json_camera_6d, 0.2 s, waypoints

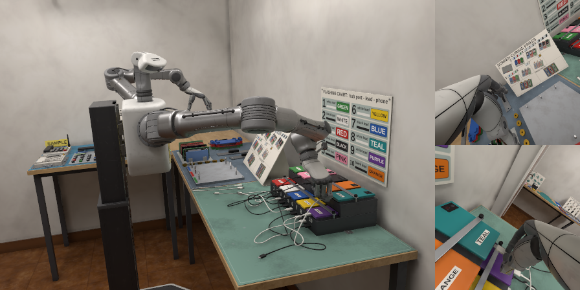R 377 196 1295, 10 95 30, 25 27 -93, 0, tips 19 46 122, 19 62 123, 7 48 68, -11 46 61. L -104 -182 2001, 5 97 24, -97 11 -22, 104, tips 9 10 133, 25 -112 135, 6 -113 135, -11 -113 131. Base. Camera 633, -5 -97 -24
{"right": {"position": [0.377, 0.196, 1.295], "rotation": [0.964, -0.164, 0.208, 0.246, 0.268, -0.931], "gripper": 0.000, "thumb": [0.019, 0.046, 0.122], "index": [0.019, 0.062, 0.123], "middle": [0.007, 0.048, 0.068], "ring": [-0.011, 0.046, 0.061]}, "left": {"position": [-0.104, -0.182, 2.001], "rotation": [0.240, 0.223, -0.945, -0.970, 0.106, -0.221], "gripper": 0.104, "thumb": [0.009, 0.010, 0.133], "index": [0.025, -0.112, 0.135], "middle": [0.006, -0.113, 0.135], "ring": [-0.011, -0.113, 0.131]}, "base": [0.000, 0.000, 0.000]}

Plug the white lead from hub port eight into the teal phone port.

{"right": {"position": [0.383, 0.195, 1.297], "rotation": [0.964, -0.166, 0.207, 0.246, 0.268, -0.931], "gripper": 0.000, "thumb": [0.020, 0.053, 0.119], "index": [0.020, 0.055, 0.120], "middle": [0.007, 0.049, 0.068], "ring": [-0.011, 0.047, 0.060]}, "left": {"position": [-0.104, -0.182, 2.000], "rotation": [0.240, 0.223, -0.945, -0.969, 0.107, -0.221], "gripper": 0.104, "thumb": [0.009, 0.010, 0.133], "index": [0.025, -0.112, 0.135], "middle": [0.006, -0.113, 0.135], "ring": [-0.011, -0.113, 0.131]}, "base": [0.000, 0.000, 0.000]}
